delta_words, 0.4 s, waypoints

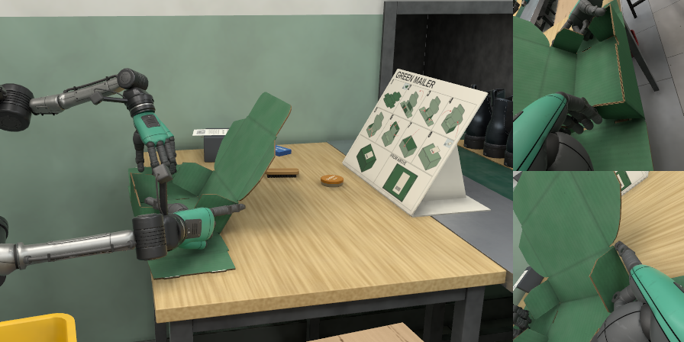R -140 413 1087, -35 20 92, 93 16 32, 96, tips 35 -25 116, 34 152 84, 6 40 64, -10 38 59, -22 38 55. L -251 401 1318, -5 100 6, -61 -7 79, 67, tips 15 -5 124, 21 -88 126, 4 -88 125, -12 -89 122, -27 -88 110. Base. Camera 1211, 0 29 96, 100 0 0

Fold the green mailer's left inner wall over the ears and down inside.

R left 2 down 6 tipaway 1 tipright 1t483499500i500500501m500500500r500499500l500500500 L left 1 up 32 away 21 tipnear 3 cw 3 tipright 2 open 1t499500500i500499500m500501500r500500500l500498499 B500500500
